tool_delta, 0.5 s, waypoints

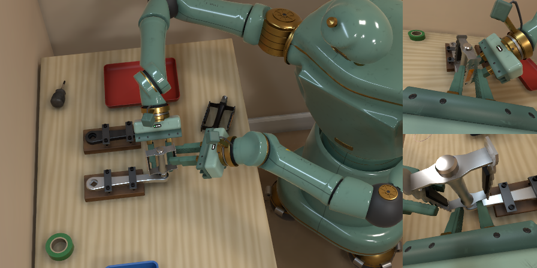R -127 1370 880, 9 72 -69, -99 0 -13, 27. L -89 1311 875, -90 38 20, 21 -1 98, 21. Camera 2216, -2 81 58, 100 2 0

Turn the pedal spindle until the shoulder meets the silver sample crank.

R502500502499500502481 L501499501499500500498
